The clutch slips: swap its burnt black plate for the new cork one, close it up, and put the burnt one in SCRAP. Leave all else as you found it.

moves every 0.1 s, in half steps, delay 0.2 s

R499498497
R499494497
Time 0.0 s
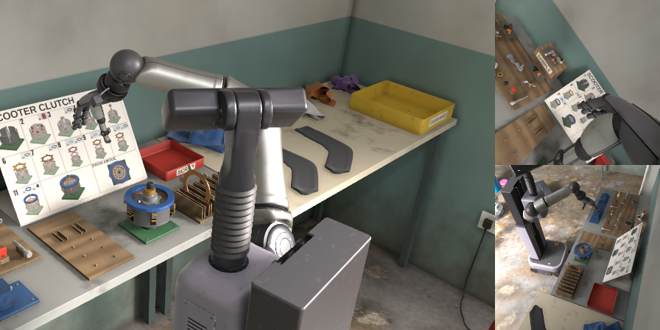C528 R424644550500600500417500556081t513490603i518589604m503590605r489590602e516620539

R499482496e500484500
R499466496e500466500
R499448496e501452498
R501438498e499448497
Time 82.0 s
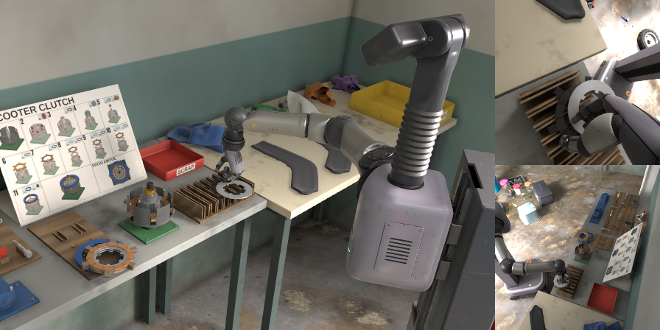C528 R498709633444576531567565463014t513521605i512558606m506537562r492534555e576653603

R557484441506504508500i500499500
R554484441503504508500
R548486449502502507500
R530490465502502504500
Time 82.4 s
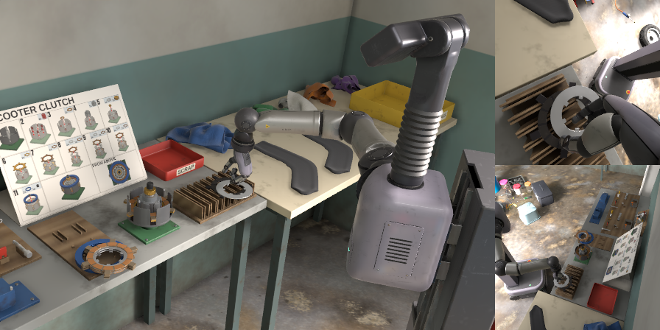C528 R505706626441573534564568464014t513521605i513558606m506537562r492534555e586649604

hold
hold
hold
hold
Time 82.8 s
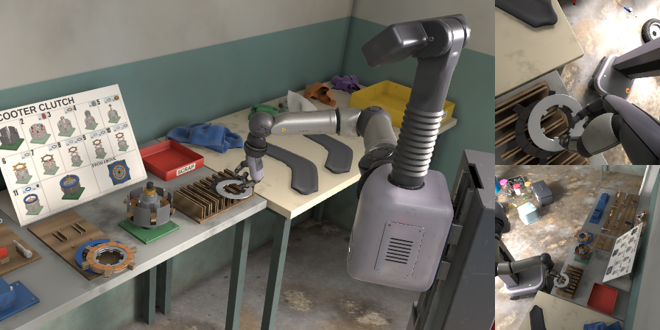C528 R511705619439571536561571464014t513521605i513558606m506537562r492534555e594646604

R484502515497498497500
R467504535497498495500
R448508553494496492500
R440510562495496490500
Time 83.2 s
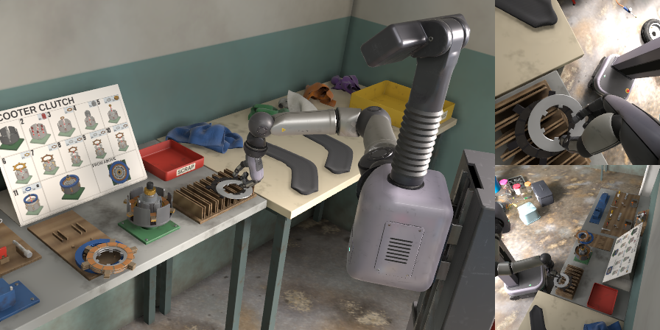C528 R510705621440572535562570463014t513521605i513558606m506537562r492534555e591647604

R444510558497496492500
R452510549497498495500e424528489
R464510538e441528488
R473512527e460520489
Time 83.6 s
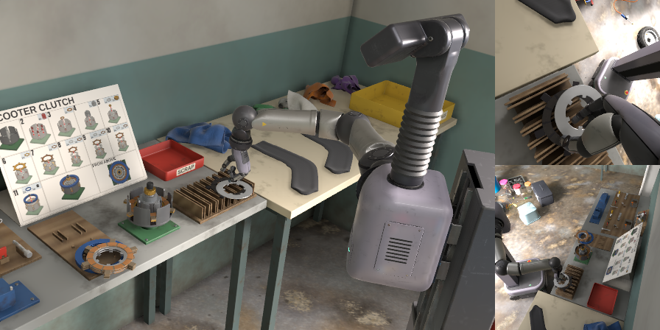C528 R500707631443576531566565463014t513521605i513558606m506537562r492534555e576652603

R487514515
R495514503
R507508492
R514504483
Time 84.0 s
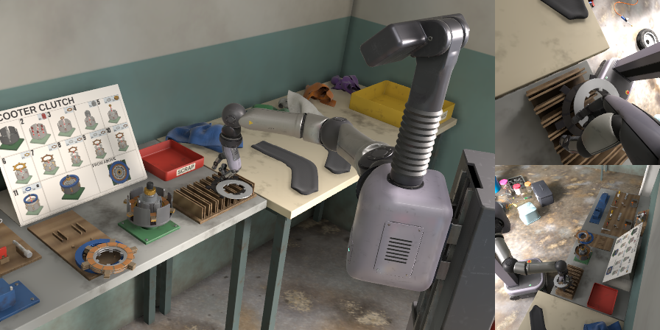C528 R495710636444577531567564462014t513521605i513558606m506537562r492534555e571655602

R516500482
R513498485
R508490491i500502500
R505484494
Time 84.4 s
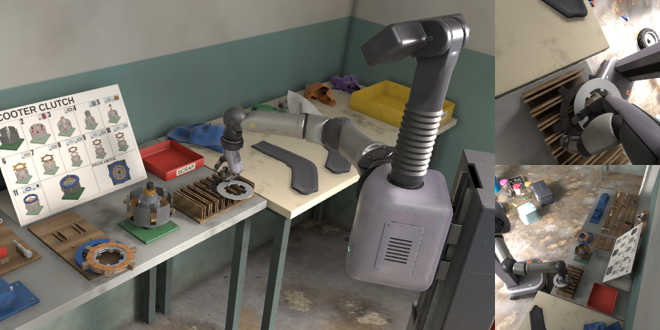C528 R497711634443576531566564462013t513521605i513556605m506537562r492534555e573655602

R514480481502500501500i500502500
R530482465505502504500i500501500
R548482449505504507500
R556482440505504510500i500499500
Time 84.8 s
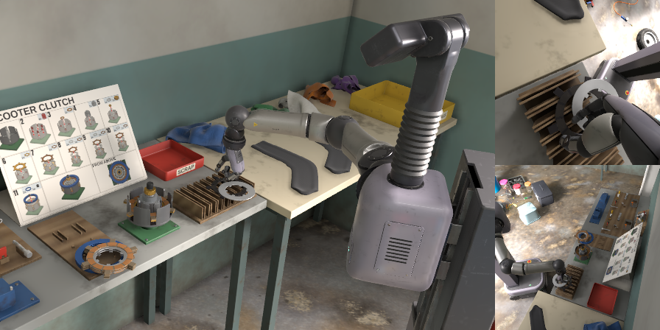C528 R499708632443576532566565462014t513521605i513558605m506537562r492534555e578653604

R554484441505504510500
R546488447503504508500
R530492465502502504500
hold
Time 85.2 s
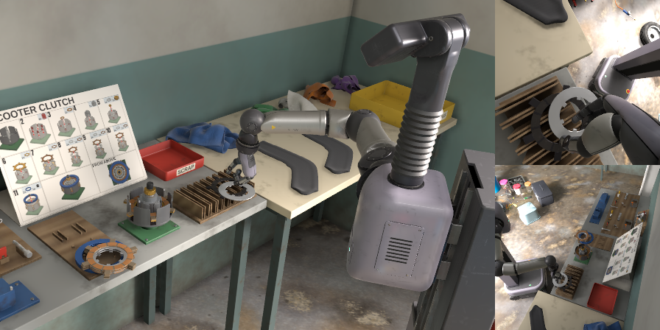C528 R508705622440571536561570463014t513521605i513558605m506537562r492534555e592647604

R502498494
hold
hold
hold
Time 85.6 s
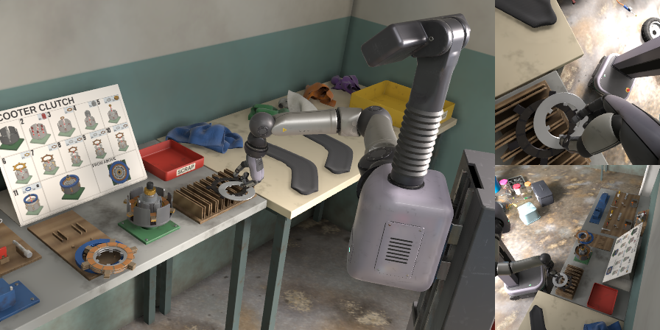C528 R511705619439571537560571463014t513521605i513557605m506537562r492534555e594646604

hold
R511502488511506512500
R521506479520514523500
R532510467528520535500
R534510461533522542500
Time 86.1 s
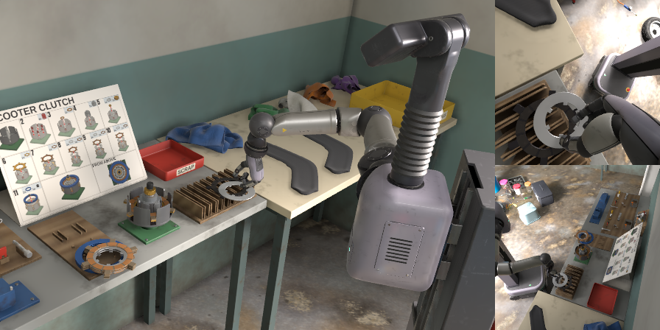C528 R512705619438567540557574464014t513521605i513557605m506537562r492534555e597644604

R537514458536524544500
R535516457536524544500
R529524461536520544500
R523532467538516544500
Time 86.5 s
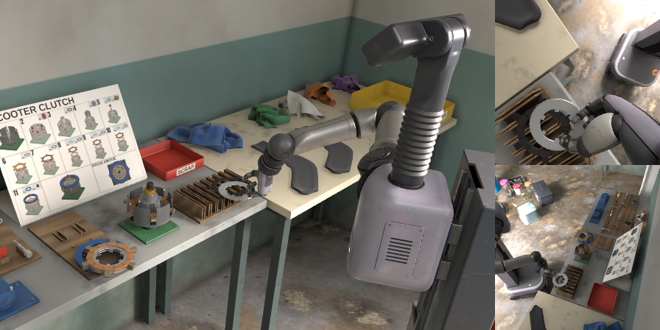C528 R518707613431540561532592476014t513521605i513557605m506537562r492534555e606640602

R515540476540512546500
R507542483537510549500
R498536493532506549500
R492526501524504545500
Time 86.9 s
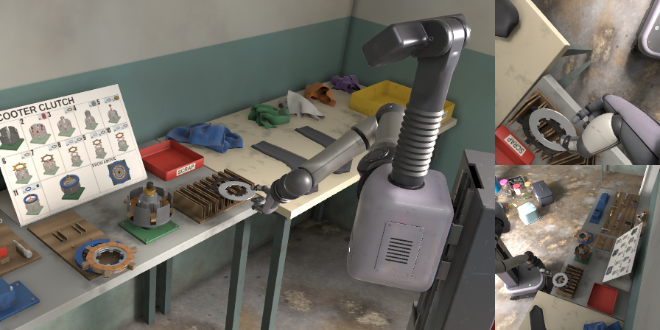C528 R523712608432506573505600496014t513521605i513557605m506537562r492534555e601645603

R492514503513502530500
R494506500505500515500
R497500500
hold
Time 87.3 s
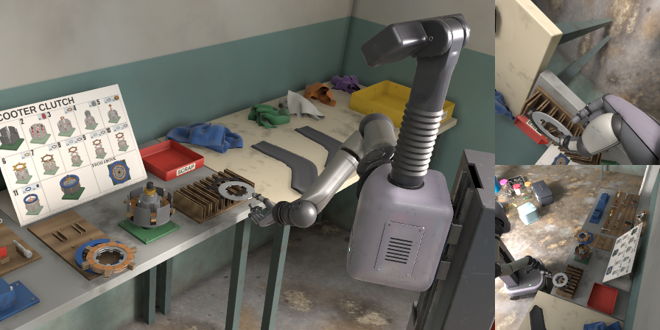C528 R522716608436480574481598509014t513521605i513557605m506537562r492534555e595651604

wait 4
R498498499
hold
hold
R493498505
R488498511
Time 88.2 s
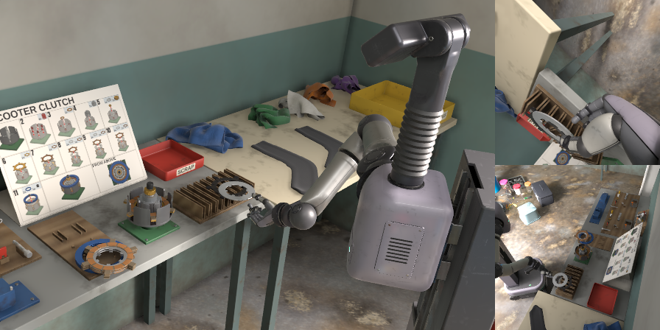C528 R522716609436479574480597509014t513521605i513557605m506537562r492534555e595651604

R483498517
R483498517
R488498511
hold
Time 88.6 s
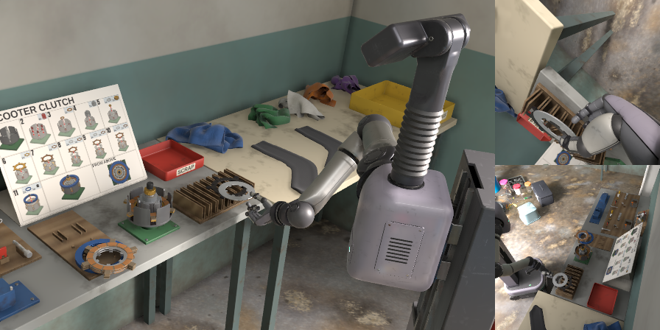C528 R520716611436479574480597510014t513521605i513557605m506537562r492534555e595651604

hold
hold
Rt500505500i500496500
Rt500506500i500495500
Ri500495500
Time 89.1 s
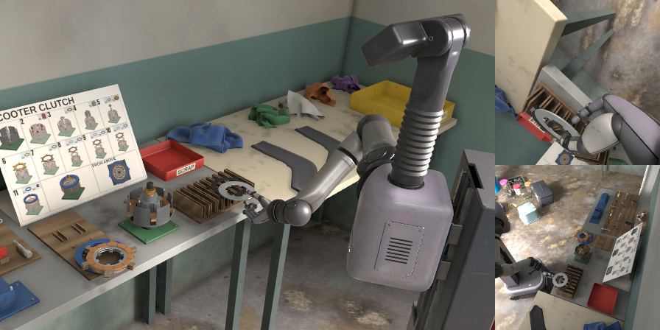C528 R518716612436479574480597509014t513521605i513557605m506537562r492534555e595651604

Rt500505500i500494500
Rt500505500i501494500
Rt500505500i501494500
Rt500505500i501494500
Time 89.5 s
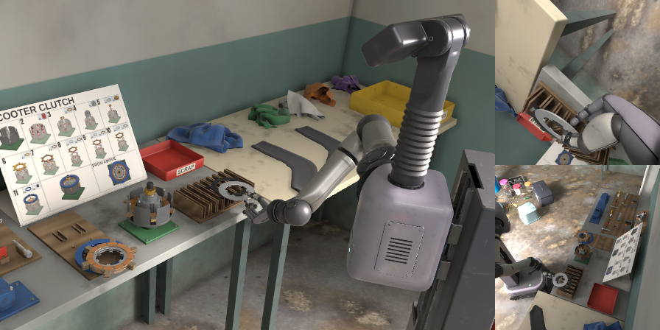C528 R518716612436479574480597509005t513527605i513552606m506537562r492534555e595651604

Rt500505500i501494500
Rt500506500
R498494499502500501500t500503499
R498488499500502503500t501507497i501493497m500500499r500500499
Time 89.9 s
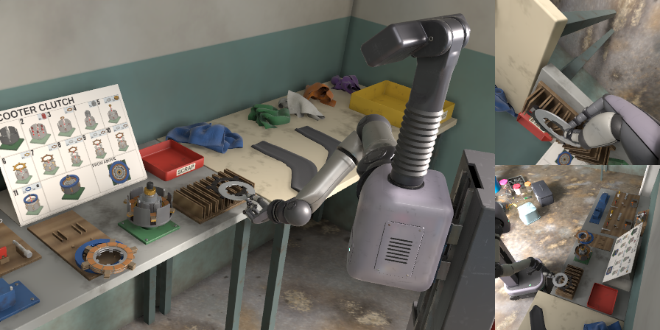C528 R519716612436479574480597509000t513532605i514546606m506537562r492534555e595651604

R497478497499502507500t501511495i501489496m500500497r500500497
R494464498499502510500
R481442494501496508500t501512495i501492496m500500497
R467422492500492506500t501512496i501493497m500500497r500500498
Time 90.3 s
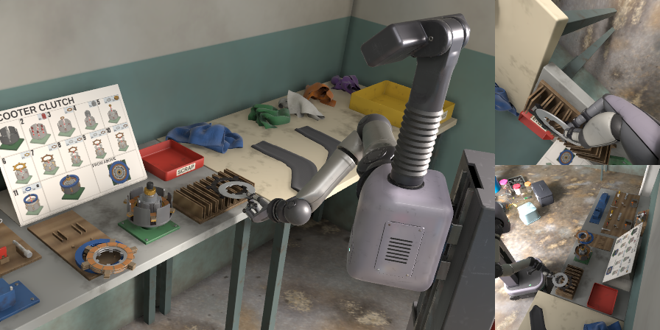C528 R518714612437478574478597509000t513532605i514542605m506537561r492534554e595651604

R448418478500482503500r500500498
R430422465499474502500
R416434450500468500500t502512496m500500497r500500498
R407446440502464501500
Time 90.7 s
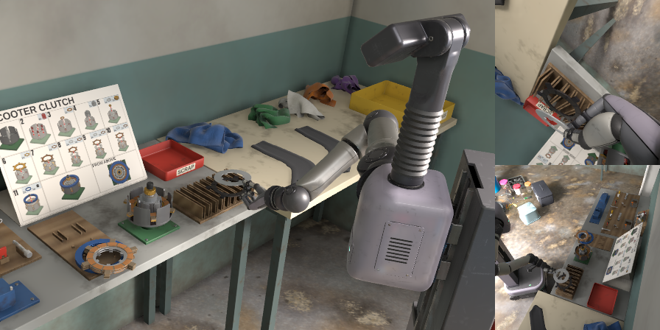C528 R513702610434476571474596508000t512531605i514541605m506537557r492534551e599647603

R404454434502460501500
R402458433502460501500i501494497m500501498r500501498
R399466436500462500500
R395478440500464500500e440530498
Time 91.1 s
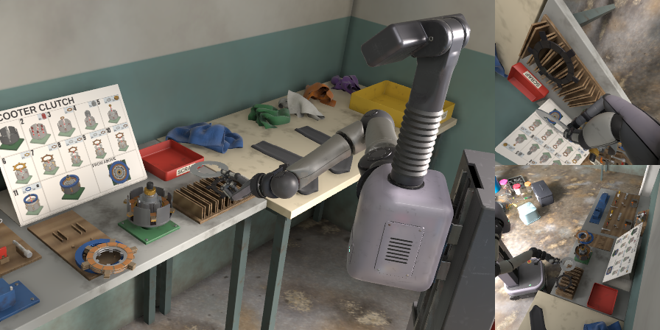C528 R497692600421476556472596502000t513531605i514541605m506537554r492534550e595648604

R391490442500466500500
R394498447500468500500r500501499
R412500458500474500500
R437500469500482500500
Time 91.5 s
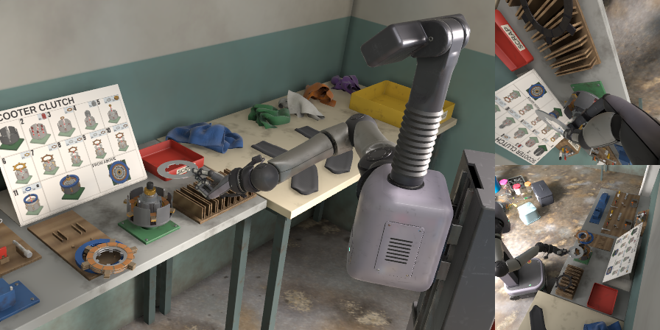C528 R475688588409476534473596495000t513531605i514541605m506538553r492535548e581654604

R466500481500490500500
hold
hold
hold
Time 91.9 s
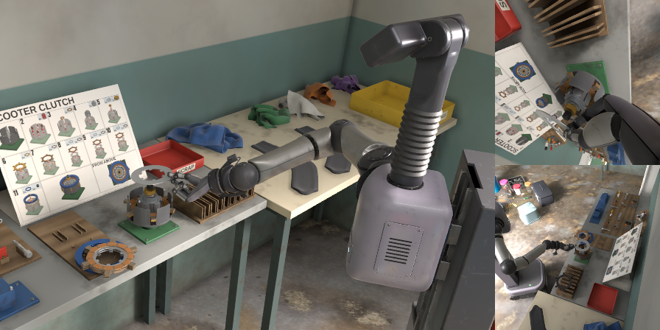C528 R464688582406476525474596492000t513531605i514541605m506538553r492536547e575657602

hold
hold
hold
Rt502513495i501495498
